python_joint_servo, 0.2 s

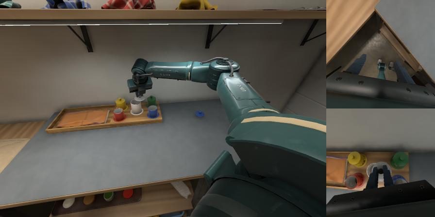R joints 95 51 -98 81 -112 66 55, 635 -369 141, 50 -19 -84, -33 -94 1, 15. L joints 78 59 -71 120 -98 97 59, 417 239 139, 14 0 -99, 0 -100 0, 80. Torso joints 402. Base. Head -42 36. Camera 95 -58 486, 60 -54 -59, -67 -74 0
right.servo_j([1.665, 0.893, -1.718, 1.406, -1.960, 1.159, 0.955])
right.gripper.move(0.015)
left.servo_j([1.367, 1.028, -1.235, 2.097, -1.705, 1.692, 1.035])
left.gripper.move(0.080)
torso.move(0.402)
base.move(0.000, 0.000, 0.000)
head.move(-0.732, 0.627)

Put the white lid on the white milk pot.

right.servo_j([1.663, 0.844, -1.736, 1.374, -1.968, 1.146, 0.982])
right.gripper.move(0.009)
left.servo_j([1.368, 1.028, -1.234, 2.097, -1.704, 1.692, 1.035])
